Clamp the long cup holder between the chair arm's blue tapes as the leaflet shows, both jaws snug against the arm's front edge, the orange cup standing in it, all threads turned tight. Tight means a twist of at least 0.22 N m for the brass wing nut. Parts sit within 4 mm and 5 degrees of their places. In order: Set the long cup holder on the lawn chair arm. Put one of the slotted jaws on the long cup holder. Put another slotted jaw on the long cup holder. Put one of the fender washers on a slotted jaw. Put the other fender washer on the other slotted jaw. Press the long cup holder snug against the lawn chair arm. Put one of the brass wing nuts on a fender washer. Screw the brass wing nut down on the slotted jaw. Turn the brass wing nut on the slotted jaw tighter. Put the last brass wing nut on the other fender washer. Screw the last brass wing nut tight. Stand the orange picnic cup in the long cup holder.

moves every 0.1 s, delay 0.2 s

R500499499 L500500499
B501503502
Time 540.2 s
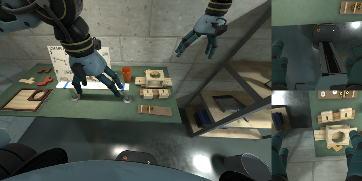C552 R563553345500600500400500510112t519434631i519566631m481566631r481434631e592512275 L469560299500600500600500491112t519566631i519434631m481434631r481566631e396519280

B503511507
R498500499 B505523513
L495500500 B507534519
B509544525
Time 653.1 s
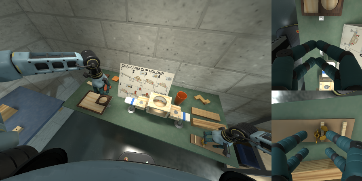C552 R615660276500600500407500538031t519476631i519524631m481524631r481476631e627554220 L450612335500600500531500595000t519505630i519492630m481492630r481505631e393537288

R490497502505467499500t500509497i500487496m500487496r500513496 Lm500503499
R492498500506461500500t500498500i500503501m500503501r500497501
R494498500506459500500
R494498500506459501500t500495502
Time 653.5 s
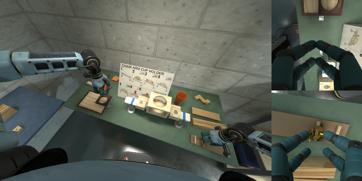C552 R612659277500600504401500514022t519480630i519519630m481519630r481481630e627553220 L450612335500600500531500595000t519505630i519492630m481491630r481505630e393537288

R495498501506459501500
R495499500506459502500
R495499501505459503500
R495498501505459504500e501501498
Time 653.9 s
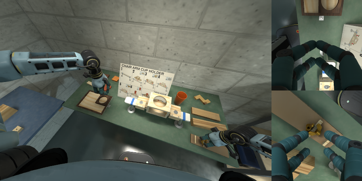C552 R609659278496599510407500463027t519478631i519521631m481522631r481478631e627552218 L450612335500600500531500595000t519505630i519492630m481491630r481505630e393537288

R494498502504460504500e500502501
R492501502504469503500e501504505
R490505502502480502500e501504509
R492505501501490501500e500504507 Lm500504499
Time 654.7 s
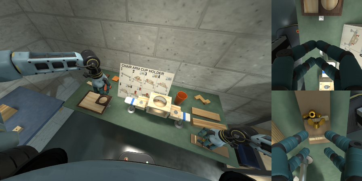C552 R605660279482598510452500412028t519478631i519522631m481522631r481478631e627553220 L450612335500600500531500595000t519505630i519492630m481491631r481505630e393537287

R500502500
R499503500t500506500m500495500r500504500
R499503499t500506500i500495500m500495500r500504500
R499503499t500506500i500495500m500495500r500504500
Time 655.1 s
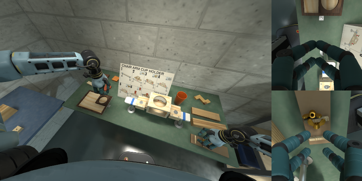C552 R605660280482598510452500412019t519483631i519518631m481518631r481481631e627553220 L450612335500600500531500595000t519505630i519492630m481492631r481505630e393537288

R499503499t500506500i500495500m500495500r500504500
R499503499t500506500i500495500m500495500r500504500
R500503499500501500500t500506500i500495500m500495500r500504500
R500502499t500506499i500495500m500495500r500504500
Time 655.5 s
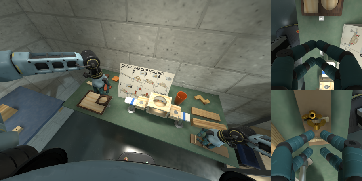C552 R605662280482598510452500412008t519489631i519513631m481513631r481485631e627554221 L450612335500600500531500595000t519505630i519492630m481492631r481505630e393537288

Ri500495500m500495500r500504500
Rt500502500i500495500m500495500r500504500
Ri500495500m500496500r500504500
Rm500497500r500502500
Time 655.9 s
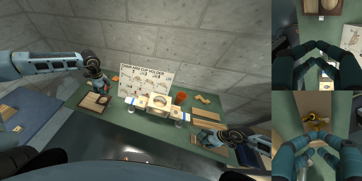C552 R605662279482598510451500413000t519495631i519509631m481508631r481489631e627554222 L450612335500600500531500595000t519505630i519492630m481492631r481505630e393537288

Rt500505498i500493497m500495498r500504498
Rm500495498r500505498
Ri500493497
R499502499
R499504499
R499505499t500504498i500494497
R499504500
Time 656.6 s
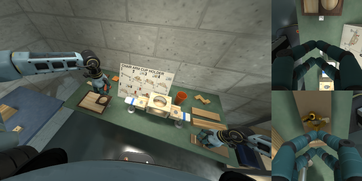C552 R605663280482598510451500413000t519495632i519507632m481505631r481492631e627554222 L450612335500600500531500595000t519505630i519492630m481492631r481505630e393537288

R499503500
R499502500t500503498
R498501500i500495497
R497500500m500496498 Lm500503498
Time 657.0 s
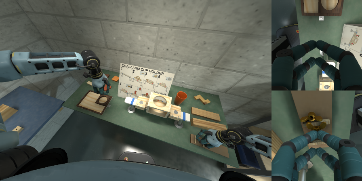C552 R605664280482598510451500413000t519495631i519507632m481505631r481492631e627555223 L450612335500600500531500595000t519505630i519492630m481492631r481505630e393537288

R496500501
R496500501i500495498
R496500501
R496500501
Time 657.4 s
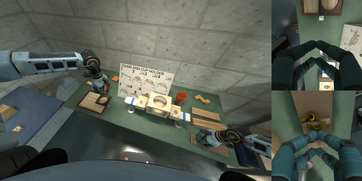C552 R604665280482598510451500413000t519495631i519507631m481505631r481492631e627555224 L450612335500600500531500595000t519505630i519492630m481491630r481505630e393537288

R496500501t500502499i500495498
R496501501r500504499
R496501501
R496501501
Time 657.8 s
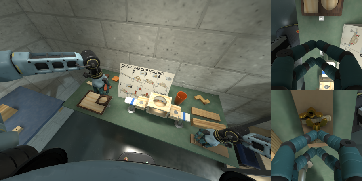C552 R603665281482598510451500413000t519495631i519507631m481505631r481492631e627556225 L450612335500600500531500595000t519505630i519492630m481491630r481504630e393537288

R496500501i500496498
R496500501r500503498
R496500501
R495500501
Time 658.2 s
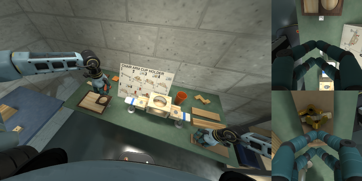C552 R602666281482598510451500413000t519494631i519507631m481505631r481492631e627556226 L450612335500600500531500595000t519505630i519492630m481491630r481504630e393537288

R495499501
R495498502
R495495502
R496492501
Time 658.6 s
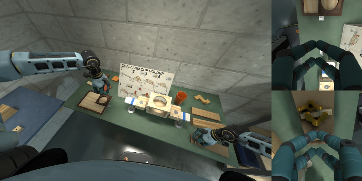C552 R600666282482598510451500413000t519494631i519507631m481505631r481492630e627557226 L450612335500600500531500595000t519505630i519492630m481491630r481504630e393537288

R497486500t500502499
R498483500
R498486500
Rm500497498
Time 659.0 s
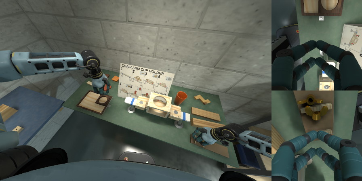C552 R599663283482598510451500413000t519494631i519507631m481505631r481492630e627556225 L450612335500600500531500595000t519505630i519492630m481491630r481504630e393537287

hold
hold
hold
hold
R504501496
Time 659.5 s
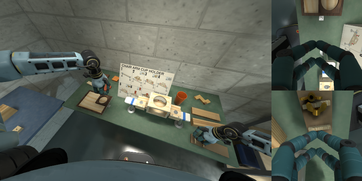C552 R599660283482598510451500413000t519494631i519507631m481505630r481492630e627555224 L450612335500600500531500595000t519505630i519492630m481491630r481504630e393537288

R509503493
R512505491500499500500t500502499i500497498
R513505491
R511506493
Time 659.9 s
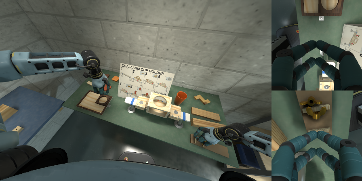C552 R601661282482598510451500413000t519494631i519507631m481505630r481492630e627555223 L450612335500600500531500595000t519505630i519492630m481491630r481504630e393537288

R509506494
R505506496t500501499 Lm500504499
R502506497
R500505499
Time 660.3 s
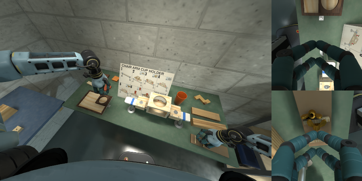C552 R605663280482598510452500412000t519494630i519508630m481505630r481492630e627554222 L450612335500600500531500595000t519505630i519492630m481491630r481504630e393537288

R499504499
R498502500
R497501501
R496500501
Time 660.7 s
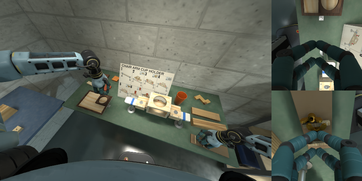C552 R605665279482598510452500412000t519494630i519507630m481505630r481492630e627555223 L450612335500600500531500595000t519505630i519492630m481491630r481505630e393537288

R496500501
R495500501t500503500i500496499
R495501501
R496501501t500503499
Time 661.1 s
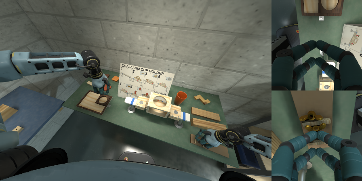C552 R604665280482598510452500412000t519494630i519507630m481505630r481492630e627555224 L450612335500600500531500595000t519505630i519492630m481491630r481505630e393537288

R496502501
R497502501t500502499
R497503501t500501499
R497503500
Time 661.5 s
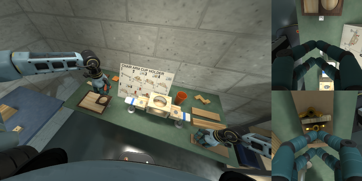C552 R603666281482598510452500412000t519495630i519508631m481505630r481492630e628556225 L450612335500600500531500595000t519505630i519492630m481491630r481505630e393537288

R496503500
R496502500t500507497i500489495m500490495r500510496
R496501501t500518490i500473483m500474484r500526485
R496500501t500528481i500461467m500462468r500538469
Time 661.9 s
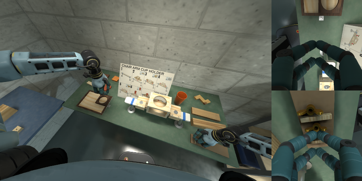C552 R601667281482598510452500412000t519494630i519507630m481505630r481492630e628557226 L450612335500600500531500595000t519505630i519492630m481491630r481505630e393537288

R496499501m500462468r500538469
R496496501t500529478i500459462m500461463r500540464
R496493501t500529479m500461463r500540465
R497491501 Lm500503499
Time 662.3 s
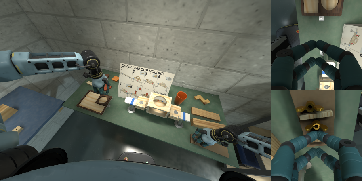C552 R600667282482598510452500412000t519496629i519505630m481503630r481494630e628557227 L450612335500600500531500595000t519505630i519492630m481491630r481505630e393537288

R498489500
R500488499t500529479i500458462
R502486498t500524484i500463471m500466472r500534473
R504485497t500519489i500470479m500473480r500527481
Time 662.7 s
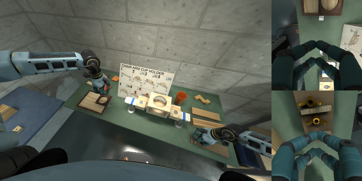C552 R600664282482598510452500412000t519497629i519505630m481503630r481494630e628556226 L450612335500600500531500595000t519505630i519492630m481491630r481505630e393537288

R505485496t500513493i500478487m500481487r500519488
Rt500506497i500487493m500490494r500510494
R501495498t500500499i500498499m500500499r500500499
Rt500499500i500499499m500501500r500499500
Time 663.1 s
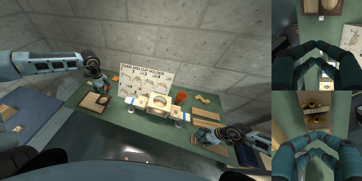C552 R601659282482598510452500412000t519496629i519506630m481503630r481493630e627554222 L450612335500600500531500595000t519505630i519492630m481491631r481505630e393537288

Ri500499499
Rm500500499
Rm500499499r500501499
Rt500498501i500502501m500502501r500498501
hold
R500500499i500501501
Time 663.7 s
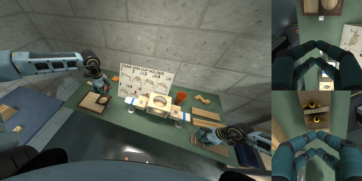C552 R601658281482598510452500412000t519493630i519508631m481506630r481490630e627553221 L450612335500600500531500595000t519505630i519492630m481491631r481505630e393537288

Rt500500501i500499501m500500501r500500501
Rt500501500i500498500r500502500
Rt500498500i500501500m500502500r500498500
Rt500511494i500483490m500483490r500517491
Rt500522485i500467475m500467475r500533477
R502500497500502500500t500519488i500472479m500472480r500528481
R506499494500505500500t500504496i500490492m500490493r500511493
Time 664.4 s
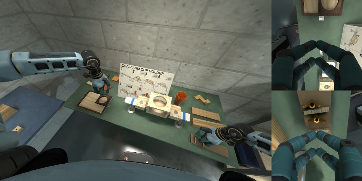C552 R601658281482598510452500412000t519494630i519505630m481504629r481493629e627553221 L450612335500600500531500595000t519505630i519492630m481491631r481505630e393537288

R508499493499514499500t500487502i500511501m500512501r500491501
R506499495498525497500t500482502i500520502m500520502r500483502
R504500497497533496500
R502499498497537496500t500491501i500513502e500503497 Le501500501
